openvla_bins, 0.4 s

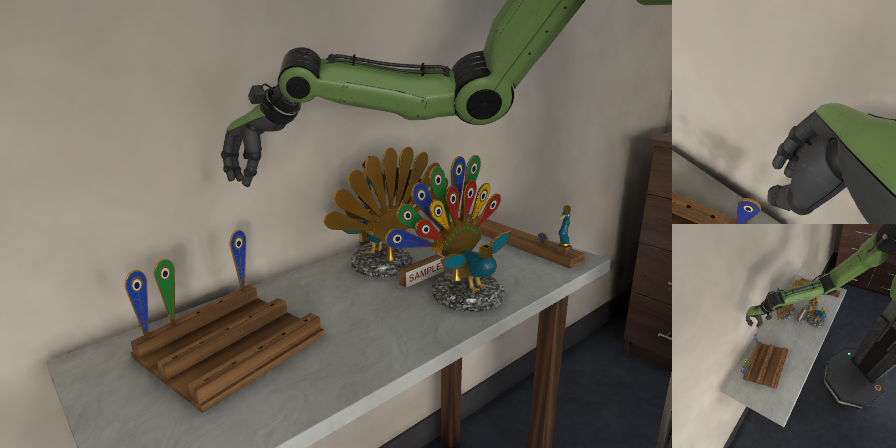R -171 -86 961, -17 94 30, -70 -33 64, 18, tips 15 30 125, 24 63 125, 6 62 125, -10 40 66. Base. Camera 1317, -6 -93 -37

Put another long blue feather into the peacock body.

118 171 148 123 123 130 47 128 128 128 128 128 128 128 128 128 128 128 128 128 128 128
